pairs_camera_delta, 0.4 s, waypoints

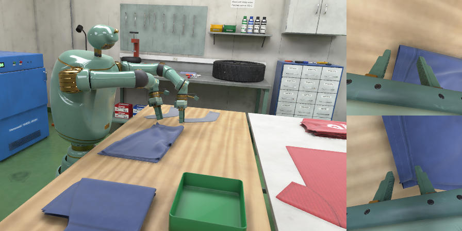R -80 13 1609, 23 97 -1, -25 5 -97, 43. L 51 30 1588, 0 100 9, -18 9 -98, 54. Base. Camera 525, 5 -96 -28

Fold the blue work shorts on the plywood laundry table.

R: position x=-5 y=+38 z=+8 rotation rx=+0.6 ry=-0.4 rz=-0.2 | L: position x=-2 y=+38 z=+5 rotation rx=+0.7 ry=+0.1 rz=-0.2 | base forward=+0 left=+0 turn_left=+0.0
